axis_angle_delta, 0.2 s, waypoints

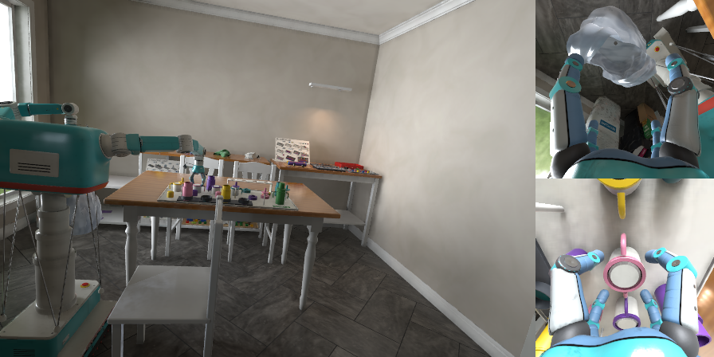R 482 -603 66, -1 0 -100, 72 -69 -1, 74, tips 0 -44 123, 44 0 123, 0 43 123, -44 0 123. L 398 135 247, 0 0 -100, 0 -100 0, 126, tips 0 73 123, 73 0 123, 0 -73 123, -73 0 123. Base. Camera -1403 -840 509, 98 -12 -19, -10 -99 12

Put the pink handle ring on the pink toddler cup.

right position: 0.0 0.0 -0.2; rotation: -0.36 -0.93 0.01 0.1; gripper: 7.4; thumb: 0.0 0.2 0.0; index: -0.2 0.0 0.0; middle: 0.0 -0.2 0.0; ring: 0.2 0.0 0.0
left position: 0.0 0.0 0.0; rotation: 0.00 -1.00 -0.02 0.1
base: 0.0 0.0 0.0
